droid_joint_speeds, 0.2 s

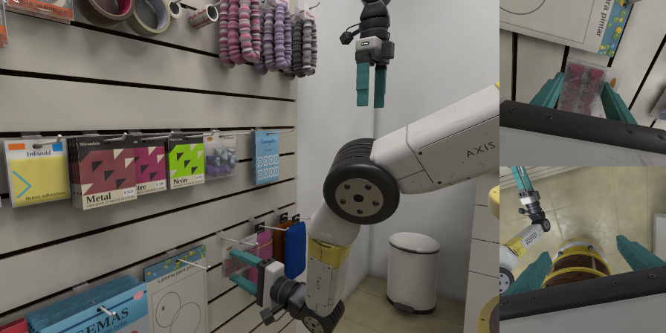R joints -6 15 -2 105 -10 61 9, 541 -158 1062, 0 0 -100, 0 -100 0, 110. L joints 8 109 13 60 -15 -83 73, 810 64 635, 99 -2 10, -10 3 99, 62. Camera 280 621 1009, 64 -76 -14, -76 -65 -2

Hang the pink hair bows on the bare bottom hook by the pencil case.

[0.00, 0.00, 0.00, 0.00, 0.00, 0.00, 0.00, 0.00, 0.00, -0.01, 0.00, 0.01, 0.00, -0.01, 0.00, 0.20]
